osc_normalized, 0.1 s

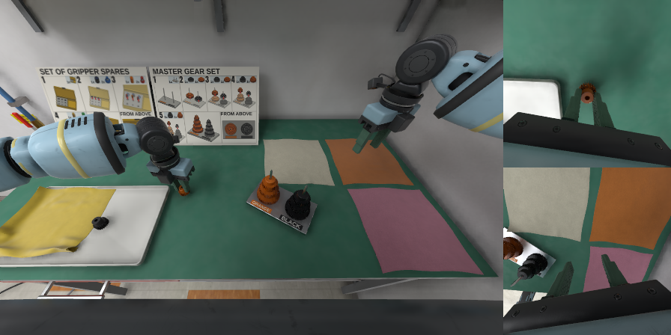R 544 -318 1002, 0 0 -100, 35 -94 0, 53. L 505 228 855, -1 0 -100, -17 -98 0, 21. Base. Head 0 49. Camera 191 0 1310, 66 0 -75, 0 -100 0

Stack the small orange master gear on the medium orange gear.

[0.000, 0.000, 0.000, 0.000, 0.000, 0.000, 0.04, 0.000, -0.011, 0.081, 0.000, -0.007, 0.000, 0.97, 0.000, 0.000, 0.000, 0.000, 0.000]
